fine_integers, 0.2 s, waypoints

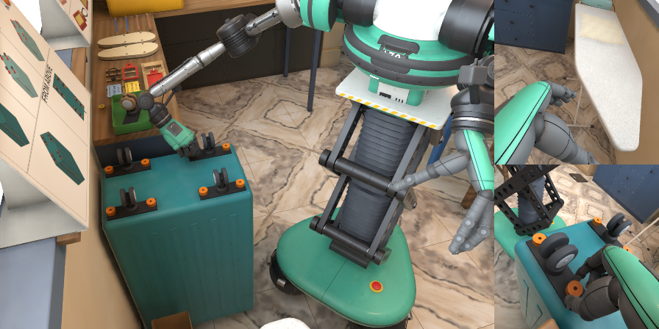R 287 -501 732, -26 1 -97, 8 100 -1, 9, tips 14 30 124, 15 64 125, 6 43 72, -10 40 64, -21 39 58. L 484 211 1109, 59 -40 -70, -36 -91 21, 96, tips 15 12 123, 21 -106 124, 4 -106 125, -13 -107 122, -28 -104 102. Base. Camera 944 232 1568, -58 -45 -68, -60 80 -2
28720,-50147,73200,-1136,-28770,-57,875,1408,2981,12416,1545,6375,12535,590,4337,7171,-962,4008,6385,-2131,3913,5780,48399,21146,110884,25992,-3887,9887,9600,1509,1197,12310,2111,-10564,12424,396,-10617,12530,-1255,-10691,12154,-2812,-10439,10221,0,0,0

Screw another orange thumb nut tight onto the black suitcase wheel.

28804,-50261,73145,-8425,-27708,-1039,0,1680,4375,12000,1750,5000,12099,590,4338,6877,-962,4008,6093,-2019,3914,5619,48318,21106,110934,25997,-3889,9900,9600,1506,1195,12310,2112,-10562,12425,396,-10616,12531,-1257,-10692,12153,-2813,-10438,10222,-3,-2,1
